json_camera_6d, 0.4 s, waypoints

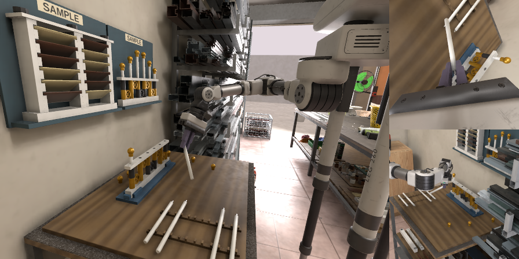R -39 65 776, -35 93 -12, -66 -33 -68, 11. Base. Camera 447, 4 -97 -24
{"arm": {"position": [-0.039, 0.065, 0.776], "rotation": [0.672, 0.157, -0.724, -0.656, -0.329, -0.679], "gripper": 0.011}, "base": [0.000, 0.000, 0.000]}

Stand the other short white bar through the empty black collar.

{"arm": {"position": [-0.071, -0.005, 0.831], "rotation": [0.811, 0.414, -0.414, -0.360, -0.205, -0.910], "gripper": 0.000}, "base": [0.000, 0.000, 0.000]}
